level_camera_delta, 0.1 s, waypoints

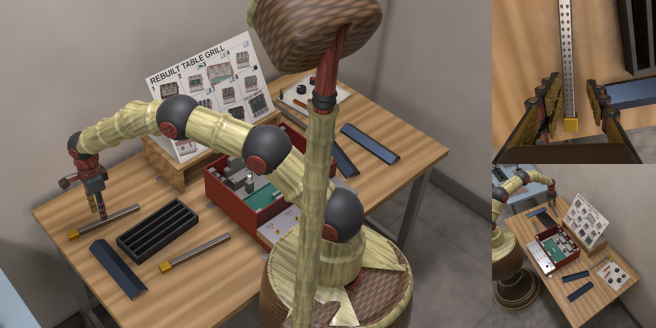R -464 1427 1239, 1 100 -1, 53 -1 -85, 35. Base. Camera 1503, 0 70 71, 100 0 0

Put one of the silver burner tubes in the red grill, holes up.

R497504501501500501500 B500501500
